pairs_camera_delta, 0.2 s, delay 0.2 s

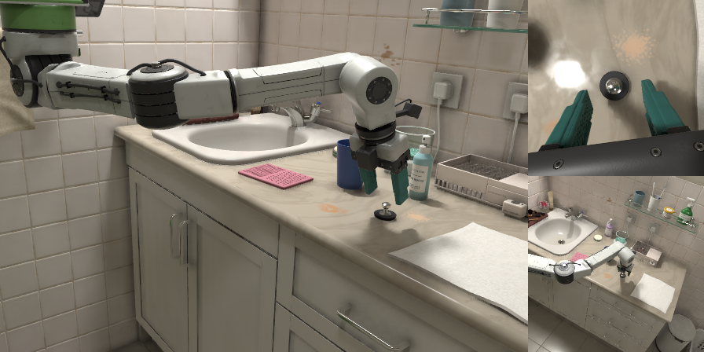R 230 28 940, 25 80 54, 66 26 -70, 59. Camera 1204, 4 -95 -31

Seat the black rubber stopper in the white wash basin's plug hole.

position x=+6 y=+21 z=+20 grip=-28
